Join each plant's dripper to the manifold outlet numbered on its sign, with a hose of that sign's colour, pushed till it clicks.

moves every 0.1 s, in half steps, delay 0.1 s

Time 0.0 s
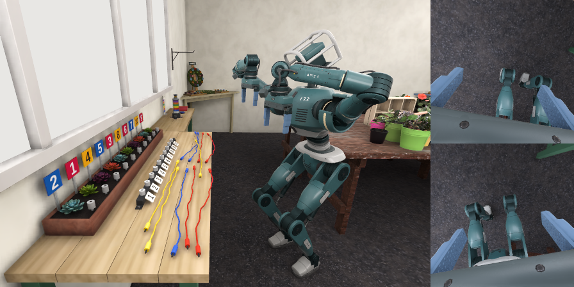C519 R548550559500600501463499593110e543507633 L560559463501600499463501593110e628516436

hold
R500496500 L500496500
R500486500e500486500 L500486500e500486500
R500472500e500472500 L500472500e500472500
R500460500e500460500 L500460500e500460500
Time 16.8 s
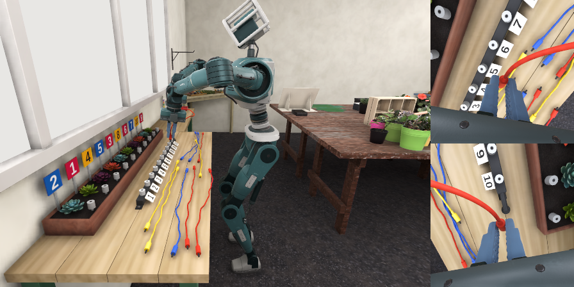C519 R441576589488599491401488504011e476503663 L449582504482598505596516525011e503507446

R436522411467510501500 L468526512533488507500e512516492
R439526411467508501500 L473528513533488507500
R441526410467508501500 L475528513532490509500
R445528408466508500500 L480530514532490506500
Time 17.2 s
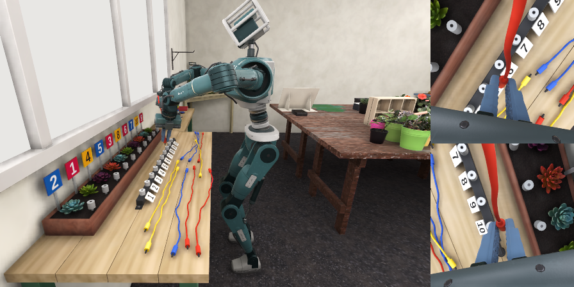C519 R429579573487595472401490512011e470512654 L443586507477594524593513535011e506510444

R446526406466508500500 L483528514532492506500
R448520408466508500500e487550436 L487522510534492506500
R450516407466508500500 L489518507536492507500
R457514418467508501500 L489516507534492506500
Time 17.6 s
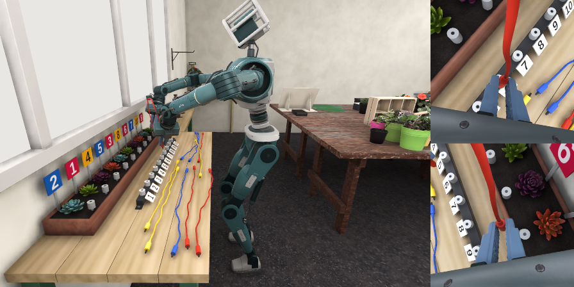C519 R416584551485584448402495520011e467524642 L439593509471583546589507544011e509516442

R468520433470508501500 L489518509530494505500
R481522457477506499500 L491520511523494504500
R493522478486504498500 L495520509515496505500
R498512490493502499500 L498512506506498502500
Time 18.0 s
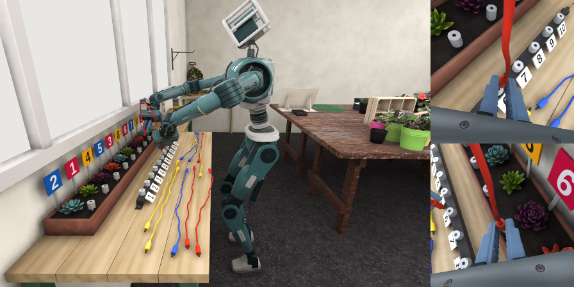C519 R410588539482573434403500526011e468534632 L437597511465572561587500549011e511522441

hold
hold
hold
hold
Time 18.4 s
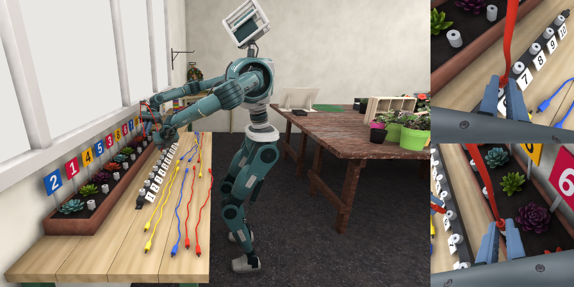C519 R409589539482572432404501526011e468536631 L437598512465571561587500550011e511523441

hold
R501500498
hold
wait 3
R498506499 L500506497
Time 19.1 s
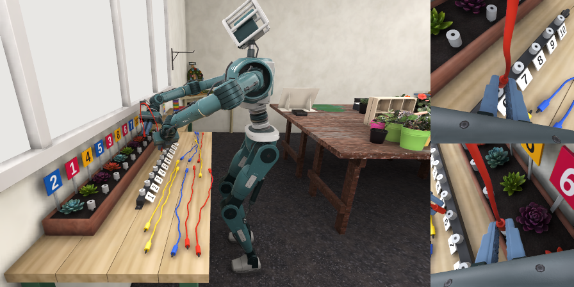C519 R410589538482572433403501526011e468536631 L437598512465571561587500549011e511523441

R497514497499500502500 L501512496
R498520496 L502516494
R498522496 L501518493
R498520499501500498500 L501518496e495504503
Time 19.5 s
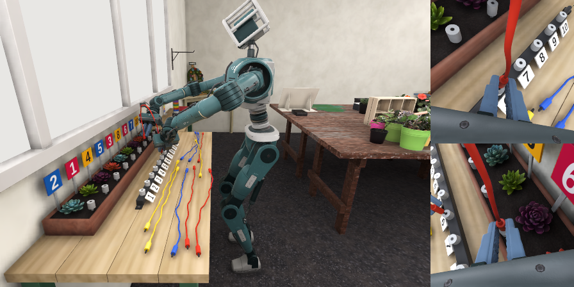C519 R409592538482571432403500526011e469538630 L438600511465571561587500549011e511524441

R499520502 L501518498500500497500e492498503
R500522503504500498500 L501520498498500496500
R500532503505500497500 L503528497497500495500
R499540504508500497500 L504534495495500493500
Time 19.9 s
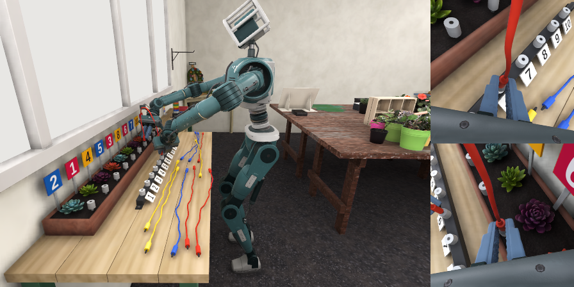C519 R409594538482572432403501526011e469539628 L438603511465571561587499549011e510525442

R499548504510500495500 L505542494494500492500
R499552504511500493500 L507546492
R499552507 L507544492494500492500
R499550507510500495500
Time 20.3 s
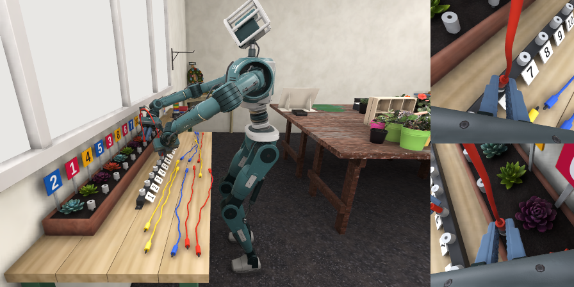C519 R409596538483573433403501526012e470541626 L438605511466571561587499550012e509526443

R499548507 L505536494
R499534504505500497500 L504526495497502495500
R500520503503500500500e498496509 L503514497500500497500
R500508503500500500500 L501502498502500501500
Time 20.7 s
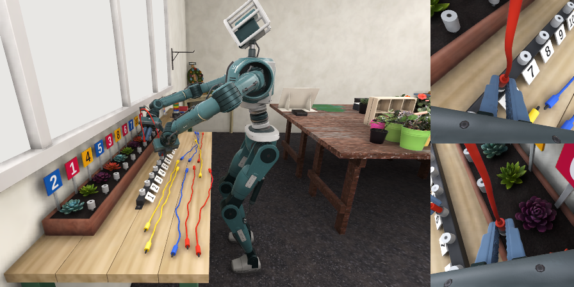C519 R409596538483572433403501526011e470541626 L438605511466572561587500550011e509526443

R500496500497502500500 L499494502503500503500
R500494500 L499492502
R500494500499500502500
hold
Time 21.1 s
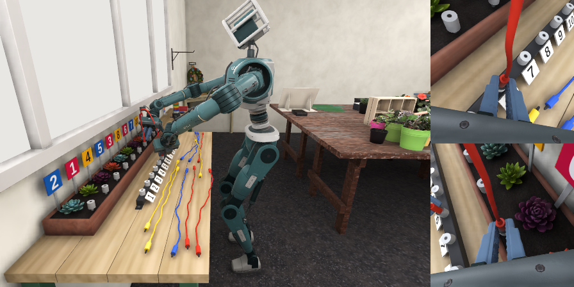C519 R409596538482572433403501526011e469540628 L438605510465571561587500550011e510526442

hold
R500494500497500500510 L499492502502500501510
hold
hold
hold
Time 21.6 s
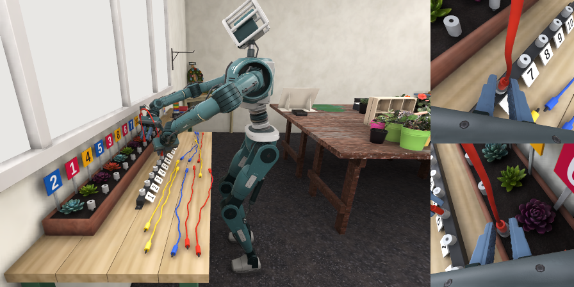C519 R409595538482571432403500526021e469540629 L437603511465571561587500550021e510526442

R502502501 L503502497
R503496508503500500500 L505496491
R506488518504500501500 L512488484497500500500
R513482537510498501500 L523482470491502498500
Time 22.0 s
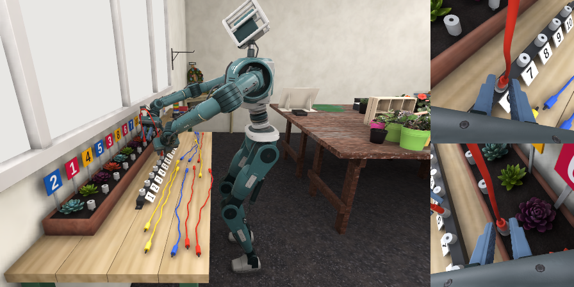C519 R409595538482571432403501526021e469539630 L438603510465571562587500550021e511526442

R524482555516496500500 L535480456485504495500
R537488571523494498500 L550488445477506493500
R547500580528492498500e500454561 L561498441472508492500
R555508584533490499500 L565506443468510491500
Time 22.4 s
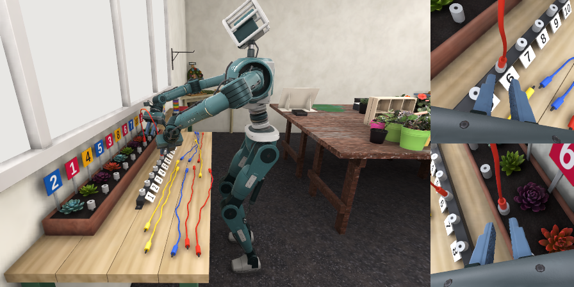C519 R414592549483578440403498524021e469533640 L445600501468578554588503547021e519521438

R559512582537488500500 L565508445465512488500
R560514575538488498500 L560510451464512490500
R559514566538488498500 L554510459464510490500
R558516558538488498500 L547510467462510489500
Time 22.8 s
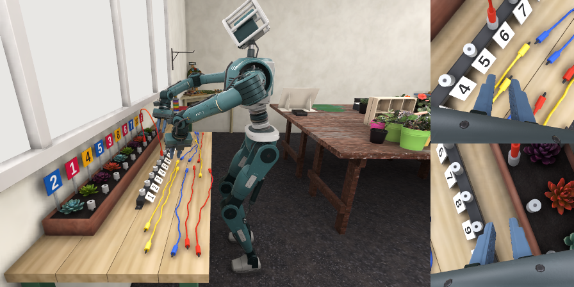C519 R424593564487589457402493516021e470524651 L456600491476589538591507540021e528518436

R558516549540490500500e495466493 L540508471462510489500
R556514540538490498500e491466479 L534508479462510489500
R556512530538490498500 L530510486465512488500
R556514524538490498500 L526510494465512488500
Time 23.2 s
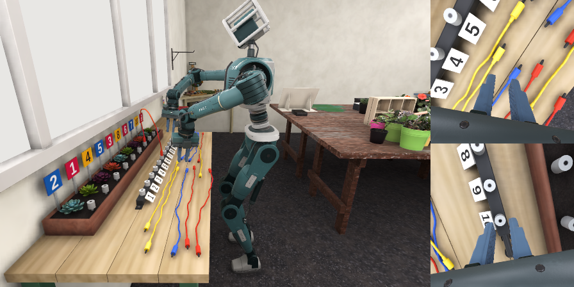C519 R438596576490598485401491505021e469517651 L467602483486598511595510530021e528518436

R554516517538490498500 L524510497462510489500
R553514512538490498500 L520506501462510489500
R554514507540490500500 L519506506462512489500e429502524
R556514506540490500500 L519506508462512489500e421498530
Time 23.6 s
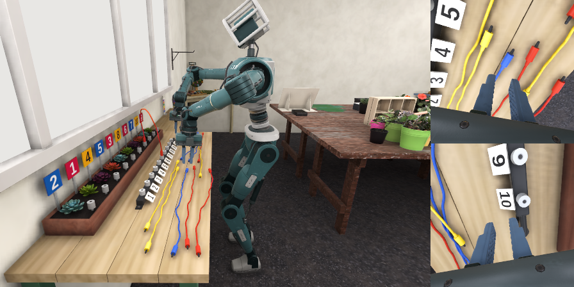C519 R450599580491599512401491495021e467514642 L471604482493599485597510520021e519519438

R556514506538490498500e492500420 L520504507462510489500e422502536
R557516507538490498500 L525504505464510490500
R559516508538492498500 L530504505464512490500
R561516515538492498500 L540504500464512490500
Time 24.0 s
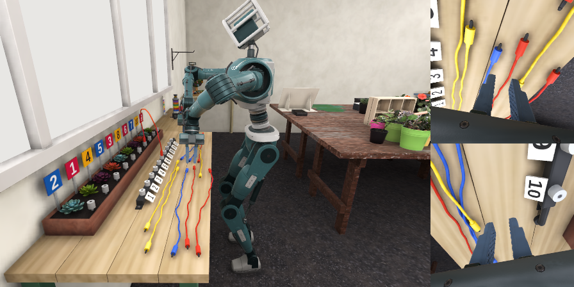C519 R461602582489592538401494486021e465514626 L476605484498592460599506510021e503519445

R557514523535492499500 L544502495467510490500
R546512523527494499500 L539502491474508493500
R533508517517496499500 L529502491483504496500
R518504510508498499500 L516500493490502497500
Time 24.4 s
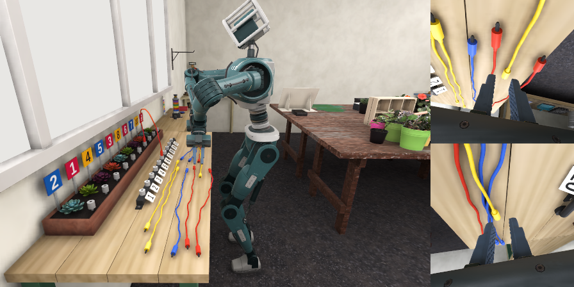C519 R473605586487580559402499479021e466519614 L484605484500580440600502502021e493523453

hold
R500500500
hold
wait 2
R495504515500500500478 L500506494500500500497
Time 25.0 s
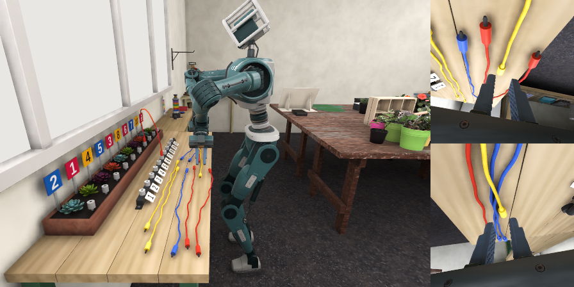C519 R475606587486577562402500478021e467520613 L486605483500577436600500501021e492524454

R493510533503502500500 L499512486497500500500
R487516552 L500518476492500501500
R486520562504500501500e496496536 L496524470489502501500
R488522561504500501500 L496526470490502499500
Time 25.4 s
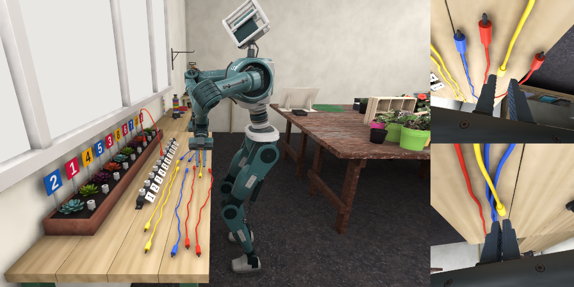C519 R474607593487577563402500479000e466520617 L486608480500576435600500501018e493525453

R488524551 L498526475493500499500
R492526530 L499524483
R497522513 L499522492497500500500
R500514500 L500514497
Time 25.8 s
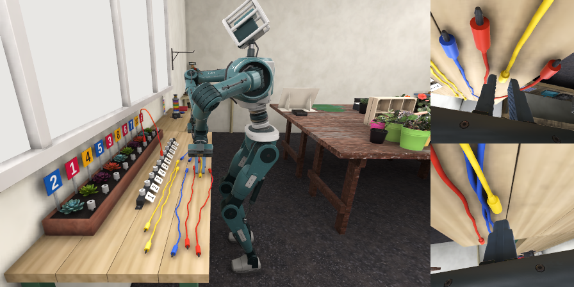C519 R471612603486575564402500479000e465521623 L485612475500572430600500500018e493528454

R500506497502500501500 L500506500
R500502500 L500504500
hold
R500500500
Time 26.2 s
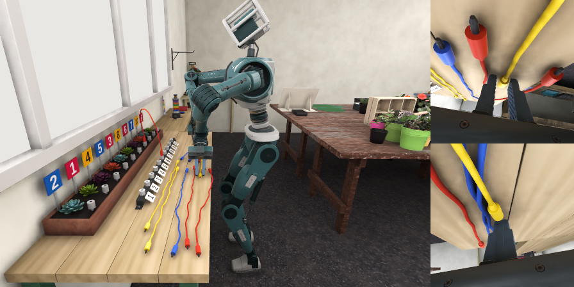C519 R471614604486575565402500479000e466522622 L485615475500571429600500500018e492529455

R498500499500502500520 L500504500503500500482
hold
hold
hold
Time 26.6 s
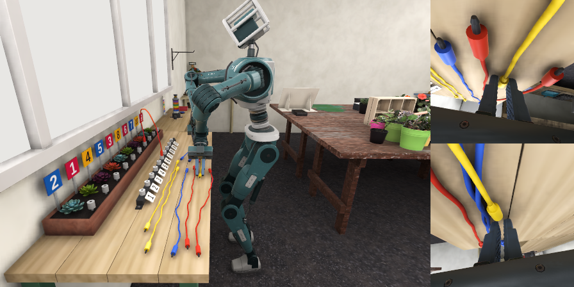C519 R471614604487575565402500480011e466522622 L485615475500571430600501500012e492529455

R501500498
R502500494
R503500487
R505500475
